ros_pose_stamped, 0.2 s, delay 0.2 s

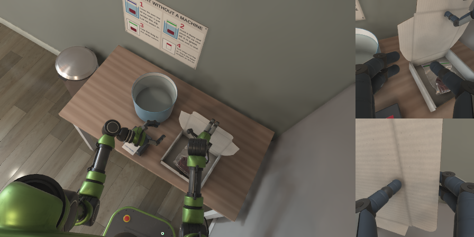R 668 -133 301, 91 -21 -37, 36 -8 93, 43, tips 0 -30 145, 12 30 147, -12 30 146. L 557 96 273, 69 -60 -41, -65 -76 0, 47, tips 0 33 145, 12 -31 146, -12 -31 146. Base. Camera 129 -21 1481, 40 4 -92, 35 -93 11
right_pose: {position: {x: 0.6676, y: -0.1333, z: 0.3010}, orientation: {x: 0.647, y: 0.514, z: 0.349, w: 0.442}}
right_gripper: {position: 0.0430}
right_thumb: {thumb_x: 0.0000, thumb_y: -0.0298, thumb_z: 0.1452}
right_index: {index_x: 0.0115, index_y: 0.0302, index_z: 0.1465}
right_middle: {middle_x: -0.0115, middle_y: 0.0303, middle_z: 0.1464}
left_pose: {position: {x: 0.5570, y: 0.0961, z: 0.2731}, orientation: {x: 0.787, y: -0.293, z: 0.509, w: 0.189}}
left_gripper: {position: 0.0473}
left_thumb: {thumb_x: 0.0000, thumb_y: 0.0330, thumb_z: 0.1453}
left_index: {index_x: 0.0115, index_y: -0.0314, index_z: 0.1463}
left_middle: {middle_x: -0.0115, middle_y: -0.0314, middle_z: 0.1462}
base: {forward: 0.0000, left: 0.0000, turn_left: 0.000}

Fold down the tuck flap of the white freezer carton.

right_pose: {position: {x: 0.6709, y: -0.1339, z: 0.2784}, orientation: {x: 0.567, y: 0.448, z: 0.428, w: 0.542}}
right_gripper: {position: 0.0443}
right_thumb: {thumb_x: 0.0000, thumb_y: -0.0306, thumb_z: 0.1457}
right_index: {index_x: 0.0115, index_y: 0.0295, index_z: 0.1464}
right_middle: {middle_x: -0.0115, middle_y: 0.0310, middle_z: 0.1468}
left_pose: {position: {x: 0.5570, y: 0.0962, z: 0.2731}, orientation: {x: 0.787, y: -0.293, z: 0.509, w: 0.189}}
left_thumb: {thumb_x: 0.0000, thumb_y: 0.0323, thumb_z: 0.1452}
left_index: {index_x: 0.0115, index_y: -0.0314, index_z: 0.1462}
left_middle: {middle_x: -0.0115, middle_y: -0.0314, middle_z: 0.1461}
base: {forward: 0.0001, left: 0.0001, turn_left: 0.000}
